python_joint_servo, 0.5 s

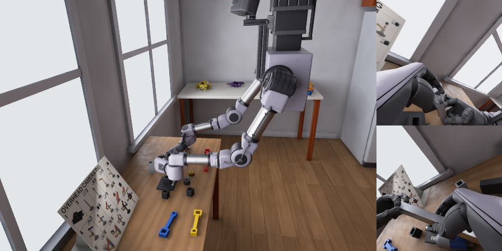R joints 28 -4 47 65 -52 0, 587 -21 103, -12 93 -36, 97 3 -25, 14, tips 15 33 124, 22 61 125, 5 61 125, -12 41 58, -27 38 53. L joints 19 1 68 78 -51 -6, 595 56 178, 3 -96 -29, -100 -2 -4, 5, tips 15 -40 122, 21 -51 121, 5 -68 124, -12 -43 56, -28 -40 51. Torso joints 654. Base. Camera 184 1285 897, 20 -90 -38, -98 -20 -5
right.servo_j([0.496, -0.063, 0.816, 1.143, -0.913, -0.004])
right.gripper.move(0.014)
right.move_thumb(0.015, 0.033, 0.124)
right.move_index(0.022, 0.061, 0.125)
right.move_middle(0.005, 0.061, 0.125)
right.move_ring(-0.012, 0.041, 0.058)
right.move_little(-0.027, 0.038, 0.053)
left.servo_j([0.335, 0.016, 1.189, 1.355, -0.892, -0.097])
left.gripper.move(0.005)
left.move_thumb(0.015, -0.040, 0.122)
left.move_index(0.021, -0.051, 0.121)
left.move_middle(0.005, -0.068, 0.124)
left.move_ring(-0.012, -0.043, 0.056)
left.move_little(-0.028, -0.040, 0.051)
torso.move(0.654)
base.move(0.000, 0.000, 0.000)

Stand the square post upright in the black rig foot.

right.servo_j([0.497, -0.063, 0.814, 1.143, -0.914, -0.005])
right.gripper.move(0.000)
right.move_thumb(0.019, 0.059, 0.113)
right.move_index(0.021, 0.046, 0.119)
right.move_middle(0.005, 0.047, 0.118)
right.move_ring(-0.012, 0.043, 0.056)
right.move_little(-0.028, 0.040, 0.050)
left.servo_j([0.336, 0.016, 1.188, 1.357, -0.893, -0.097])
left.gripper.move(0.020)
left.move_thumb(0.015, -0.028, 0.123)
left.move_index(0.022, -0.063, 0.123)
left.move_middle(0.005, -0.077, 0.124)
left.move_ring(-0.012, -0.042, 0.059)
left.move_little(-0.028, -0.039, 0.053)
